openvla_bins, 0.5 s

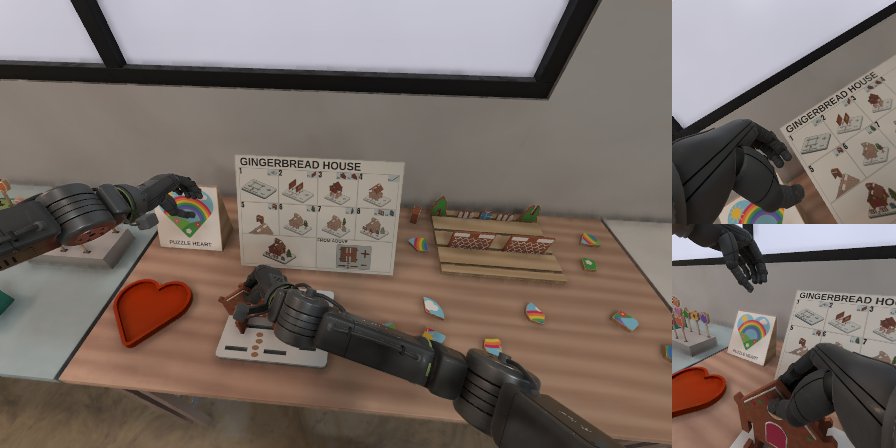R -180 139 584, -65 46 60, -5 -81 58, 3, tips 13 29 104, 18 45 106, 4 44 105, -11 40 102, -24 41 92. L -294 -41 591, 28 36 89, -11 93 -34, 29, tips 13 -18 104, 18 -60 105, 4 -60 105, -11 -60 102, -23 -62 92. Base. Camera 701, 0 -69 -72

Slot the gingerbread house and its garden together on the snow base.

128 142 144 128 128 132 0 128 128 128 128 128 128 128 128 128 128 128 128 128 128 128 128 128 128 128 128 128 92 128 128 128 128 128 128 128 128 128 128 128 128 128 128 128 128 128 128
